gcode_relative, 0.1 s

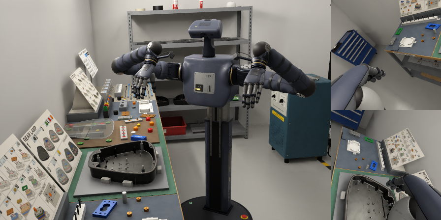R 526 -114 362, 0 0 -100, 100 0 0, 96, tips 15 -12 123, 21 106 124, 4 106 125, -13 107 122, -28 104 102. L 497 356 362, 0 0 -100, -100 0 0, 96, tips 15 12 123, 21 -106 124, 4 -106 125, -13 -107 122, -28 -104 102. Base. Camera 1799 699 734, -83 -47 -29, -48 87 -4

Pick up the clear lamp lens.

M100 (base) 0.5 0.0 -2.2
